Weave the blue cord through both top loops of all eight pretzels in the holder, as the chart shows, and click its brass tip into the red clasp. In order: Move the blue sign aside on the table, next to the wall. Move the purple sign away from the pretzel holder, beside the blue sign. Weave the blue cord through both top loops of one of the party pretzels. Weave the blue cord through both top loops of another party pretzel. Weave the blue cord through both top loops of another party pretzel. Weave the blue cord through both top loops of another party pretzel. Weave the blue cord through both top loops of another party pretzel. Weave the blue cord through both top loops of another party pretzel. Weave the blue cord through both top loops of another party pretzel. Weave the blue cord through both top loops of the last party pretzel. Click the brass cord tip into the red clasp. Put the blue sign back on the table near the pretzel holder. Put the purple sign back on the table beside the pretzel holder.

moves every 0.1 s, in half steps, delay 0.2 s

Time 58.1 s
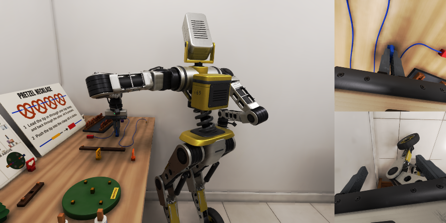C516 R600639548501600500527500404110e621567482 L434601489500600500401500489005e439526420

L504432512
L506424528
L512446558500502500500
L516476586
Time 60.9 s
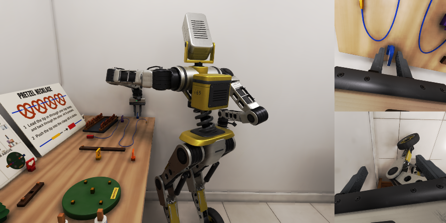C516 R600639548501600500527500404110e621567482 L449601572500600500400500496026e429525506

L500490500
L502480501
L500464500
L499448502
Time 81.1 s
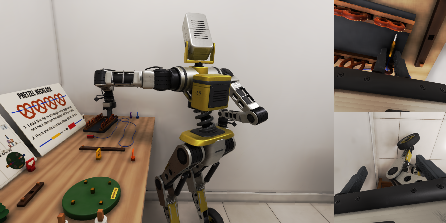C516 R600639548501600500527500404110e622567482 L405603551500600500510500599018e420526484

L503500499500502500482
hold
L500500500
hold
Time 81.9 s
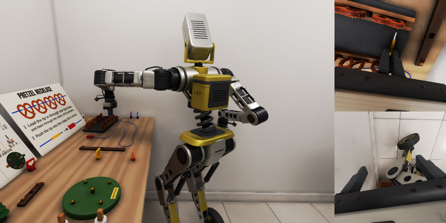C516 R600639548501600500527500404110e622567482 L406603551500600500511500599006e421526484

L490474505499408502500e499488502
L488478504500408500500e501490503
L489482502500408500500e501492503
L489490500500408500500e500494504
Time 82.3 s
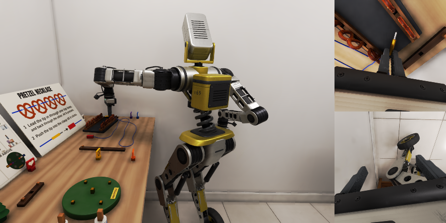C516 R600639548501600500527500404110e621567482 L404597552499600500446500584006e421523484

L489496500500408500500
L488498497500408500500
L489500496500408500500
L488500493500408500500
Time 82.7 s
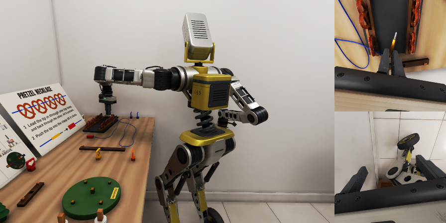C516 R600639548501600500527500404110e621567482 L402595552500600500404500529006e421522485

L487500490500408500500e500496496
L487500489500408500500e500492496
L487500489500406500500e499496491
L492502488500406500500e498498493
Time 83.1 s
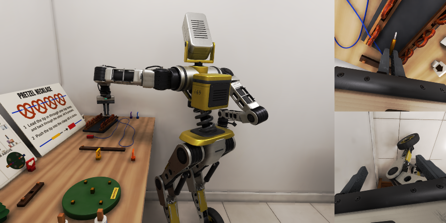C516 R600639548501600500527500404110e621567482 L399595550500600500408500461006e421522484

L495504490500408500500e499496491
L500506489500408500500e498498493
L500508489500410500500
L501506492500440500500
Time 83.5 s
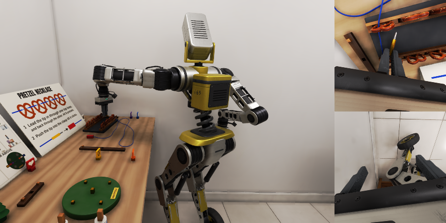C516 R600639548501600500527500404110e621567482 L398596548500600500455500411006e420521483

L501502496500476500500
L500502500
hold
hold
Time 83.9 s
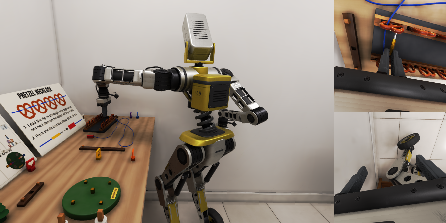C516 R600639548501600500527500404110e622567482 L398597547500600500490500401006e420521481

hold
L505500498
L510500495
L515500495
L519500497
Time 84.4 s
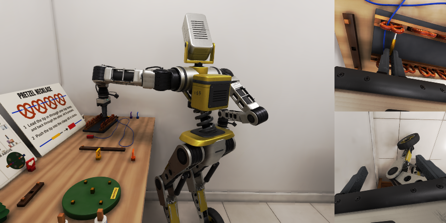C516 R600639548501600500527500404110e622567482 L398597546500600500489500401006e420521481

L525500497
L527500498
L525500497
L523502496
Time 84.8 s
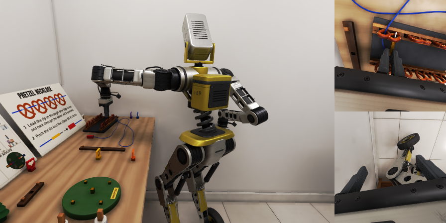C516 R600639548501600500527500404110e622567482 L402597546500600500489500401006e420521479

L518502498
L511504498
hold
L503502499500500500511
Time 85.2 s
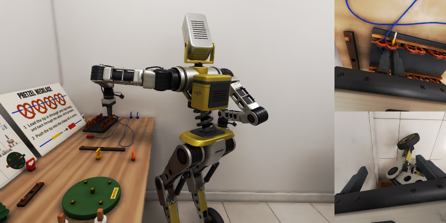C516 R600639548501600500527500404110e622567482 L407597545500600500489500401006e420521478

hold
hold
hold
L497498501
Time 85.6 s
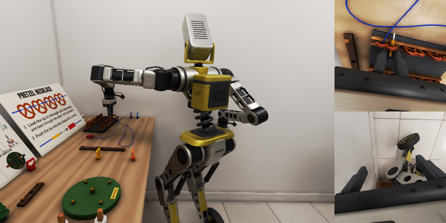C516 R600639548501600500527500404110e622567482 L408597545500600500489500401017e420521477

L497484501
L499468502
L503460499
L509462499500500500507e500480494
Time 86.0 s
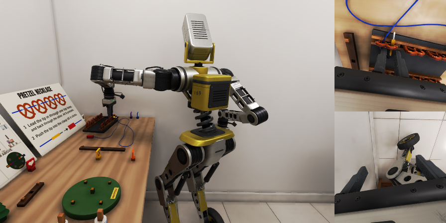C516 R600639548501600500527500404110e622567482 L408596545500600500489500401017e420520477

L530478495
L546492492
L540504492
L525512497
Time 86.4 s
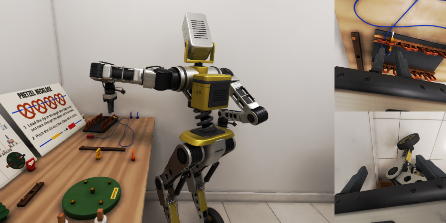C516 R600639548501600500527500404110e621567482 L409589545500600500490500401024e420517475

L513524499
L504528500
L500520500
hold
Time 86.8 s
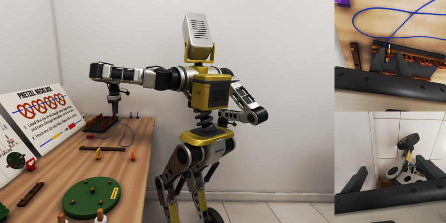C516 R600639548501600500527500404110e621567482 L417592544500600500490500401024e420518474

hold
hold
L501506503500500500493
L500514504
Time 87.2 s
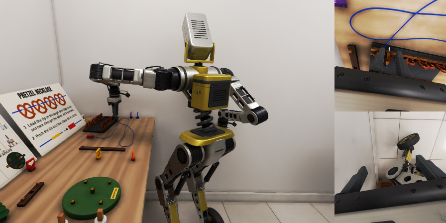C516 R600639548501600500527500404110e621567482 L417594544500600500489500401024e419519475

L501524503
L498530499
L496524500
L496512500500500500482
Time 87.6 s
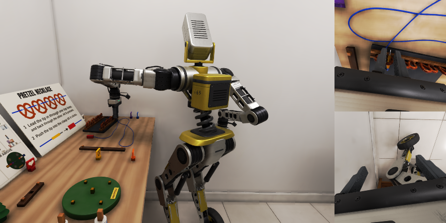C516 R600639548501600500527500404110e621567482 L417598544500600500489500401017e420520476

L497502501
hold
hold
hold
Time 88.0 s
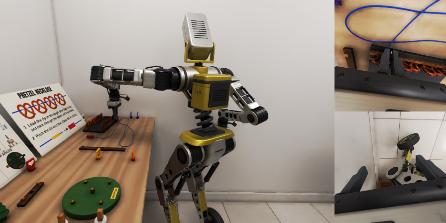C516 R600639548501600500527500404110e621567482 L416600544500600500489500401006e420521477

L511500498
L523498496
L534496496
L537492498e501488498
L530472499500502500500
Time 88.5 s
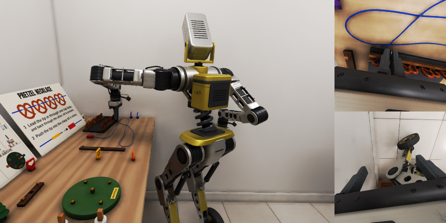C516 R600639548501600500527500404110e621567482 L419600544500600500489500401006e419521476

L522446500500506500500
L517426494500522500500
L522420487500540500500
L542436476500548500500
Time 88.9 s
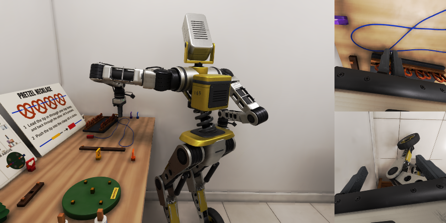C516 R600639548501600501527500404110e622567482 L425596544500600500488500401006e420518475

L563458465500548500500
L574482458498548499500e501492477
L576498455498548499500e501494481
L577506453499548497500e501498481
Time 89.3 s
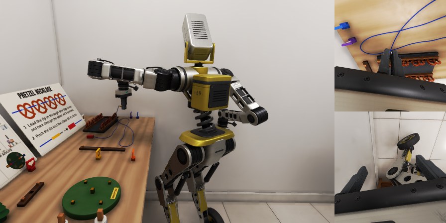C516 R600639548501600500527500404110e622567482 L434580539499600501456500410006e420514468

L573506456499548497500
L560504461498548499500
L544504470500546500500
L524504483500528500500
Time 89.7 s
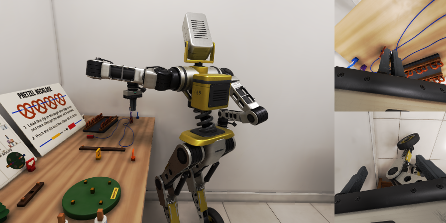C516 R600640548501600500527500404110e621567482 L449580530500600500430500429006e420514465

hold
L500500500
hold
hold
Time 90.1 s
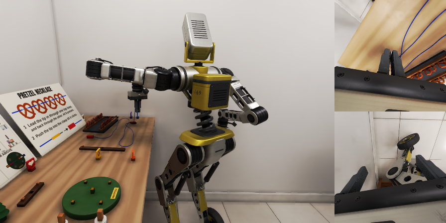C516 R600639548501600500527500404110e621567482 L457581525499600500413500450006e420514464

L496488499500512500500
L493474497500524500500
L491458496500528500500
L491444496500526500500
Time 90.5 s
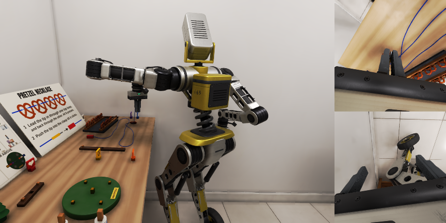C516 R600639548501600500527500404110e621567482 L457580525500600500412500453006e420514464

L491438496500526500500
L490440498500528500500
L490442498501528503500
L490442498505528504500e508478490
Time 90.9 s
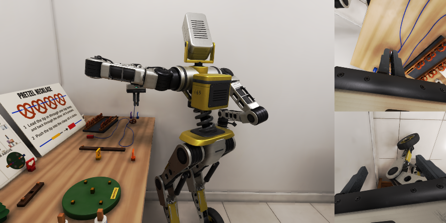C516 R600639548501600500527500404110e621567482 L455568524500600501404500472006e421512460

L489440500507526505500
L491442501508526507500
L491444501509528510500
L489442502511528511500
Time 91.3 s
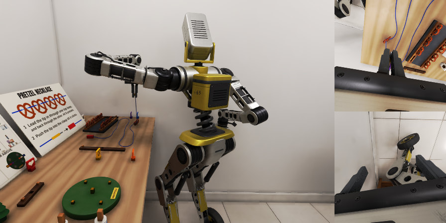C516 R600640548501600500527500404110e621567482 L453555524498600504400498493006e422508457

L488442504512526513500
L490444505515526517500
L490444505517526517500
L489442506517526517500
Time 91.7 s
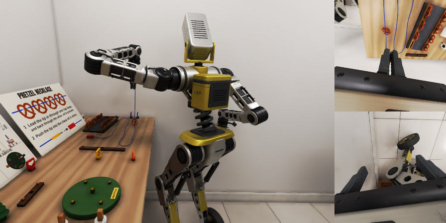C516 R600639548501600500527500404110e621567482 L450542524491599513401489513006e423506455

L489440506514526518500
L489440506514526520500
L488438508513526522500
L488438508513524522500e507484494
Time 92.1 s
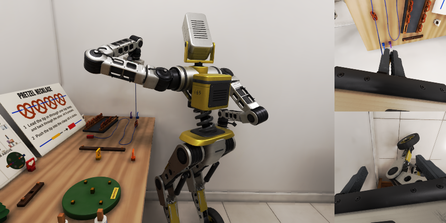C516 R600639548501600500527500404110e621567482 L448531525483595526407475528006e424504452

L491438507512524524500e507482492
L491436507512524524500
L491436507512522524500
L493434508509522525500
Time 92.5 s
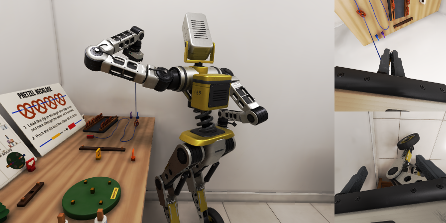C516 R600640548501600500527500404110e621567482 L446518527474588539420458542006e425501451

L493432508509522525500
L493432508509520525500
L493434508509520527500
L495432507506520528500e508478501
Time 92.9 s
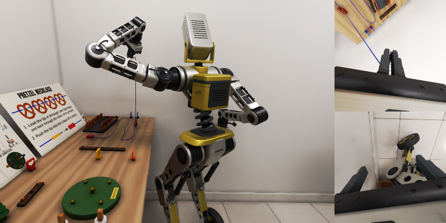C516 R600639548501600500527500404110e621567482 L444501528465578553440438552006e426498451

L495430507504518527500
L497430507505518526500
L497430507504518527500
L498430506504516527500
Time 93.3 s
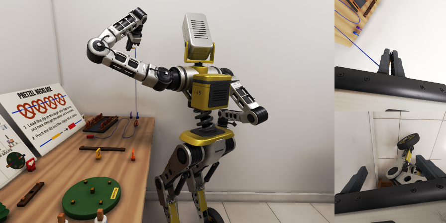C516 R600639548501600500527500404110e621567482 L443488530459568561460427555006e428493452

L498430506502516527500
L498428506502516529500
L500428506502514529500e516470508
L502428507500514528500e517470507
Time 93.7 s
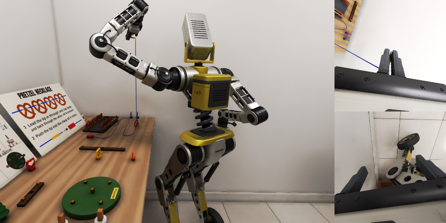C516 R600639548501600500527500404110e621567482 L442471531455557568486420558006e430488455

L502428505500514528500
L500430504500512528500
L500430504498512527500
L502430505498510527500
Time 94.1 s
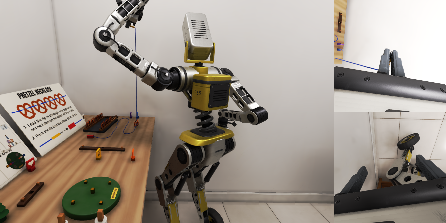C516 R600639548501600500527500404110e621567482 L442455532452547574510419558006e433481458

L505434504496510526500
L505444504494510526500
L501466503498506516500
hold
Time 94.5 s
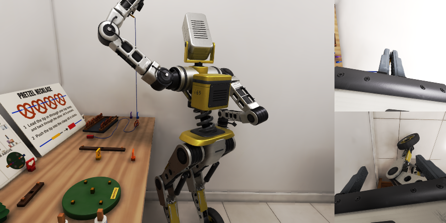C516 R600639548501600500527500404110e621567482 L443440533449540576530425559006e437475462

hold
hold
hold
hold
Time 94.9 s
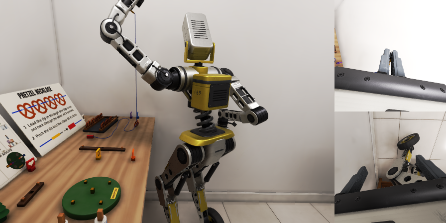C516 R600639548501600500527500404110e621567482 L443435534448537577537428559006e439473463

hold
hold
hold
hold
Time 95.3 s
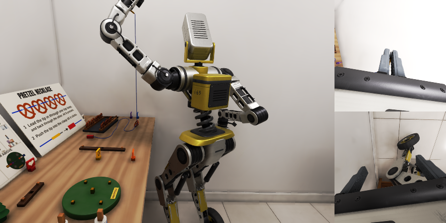C516 R600639548501600500527500404110e621567482 L443435534448537577537428559006e439473463

hold
hold
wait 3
L503534499490500492500e495506491
L503574499481502484500e485518490
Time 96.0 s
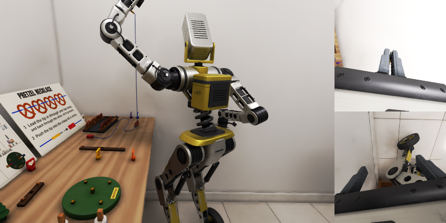C516 R600639548501600500527500404110e621567482 L443435534448537577537428559006e439473463

L501606498478502480500e473536487
L501624496478502480500e467548485
L504632495478500480500e468552483
L504634495476500480500e471550482
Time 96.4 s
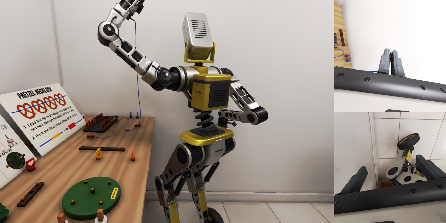C516 R600640548501600500527500404110e621567482 L443449534453549573531432566006e436477461

L501632496475502482500e475550482
L501632496475502482500e478550480
L504632495477502482500
L504630495476500484500
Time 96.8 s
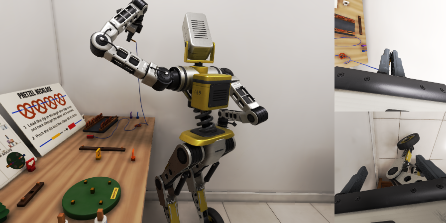C516 R600639548501600500527500404110e621567482 L444475533460565565523439576006e429489456

L503630497474500483500
L501630498474502483500
L496628505476502484500e491538490
L488626515475500486500e492528503
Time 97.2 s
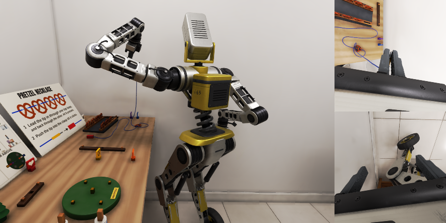C516 R600639548501600500527500404110e621567482 L444504532470580552516451585006e425500453

L482622523475500486500e489528517
L478620530475502486500e488524530
L477620532475502486500e489520539
L477618532475502488500e490516548
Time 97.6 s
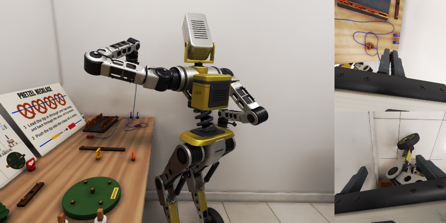C516 R600639548501600500527500404110e621567482 L442536535482593533512468594006e423507454

L475618531475500488500
L472616532474500490500
L463614528478502491500
L452608524481502493500
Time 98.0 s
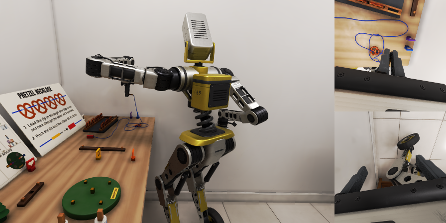C516 R600639548501600500527500404110e621567482 L437562541493599514510486599006e420511464

L438598516489500496500
L428586513e500526522
L418566511e500520515
L414544511e501516513
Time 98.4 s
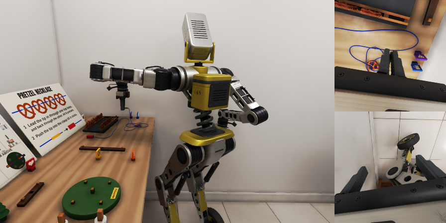C516 R600639548501600500527500404110e621567482 L427586546499600499510501599006e420519476

L420526512
L429514511
L441510509
L450508506
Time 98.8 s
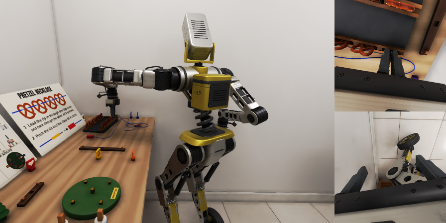C516 R599640548501600500527500404110e621567482 L411597547499600499510501599006e420523479

L464514505
L473518504
L484518502
L493512502500500500512
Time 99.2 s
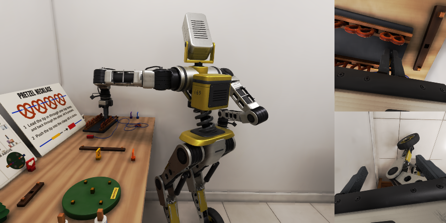C516 R600639548501600500527500404110e621567482 L399600549499600500510500599006e420525483

hold
hold
L500500500
L503500499
